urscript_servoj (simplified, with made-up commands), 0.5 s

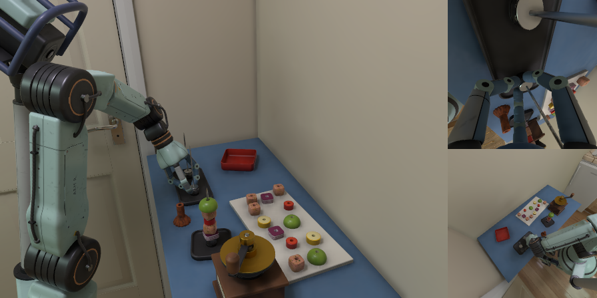R joints -41 -7 121 -41 62 110, 347 129 31, 31 -33 -89, 59 -67 45, 16, tips 0 -13 144, 18 -1 143, -18 1 144. Torso joints 84. Base. Camera -15 -738 605, 43 79 -44, 86 -51 -5
servoj([-0.7146, -0.1229, 2.1117, -0.7124, 1.0802, 1.9188])
rq_move(226)
set_thumb([0.000, -0.013, 0.144])
set_index([0.018, -0.001, 0.143])
set_middle([-0.018, 0.001, 0.144])
set_torso([0.084])
set_base([0.000, 0.000, 0.0000])

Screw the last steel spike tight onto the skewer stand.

servoj([-0.7102, -0.1175, 2.1094, -0.7181, 1.0820, 1.9151])
rq_move(189)
set_thumb([0.000, -0.027, 0.147])
set_index([0.023, 0.014, 0.146])
set_middle([-0.023, 0.012, 0.147])
set_base([0.000, 0.000, 0.0001])
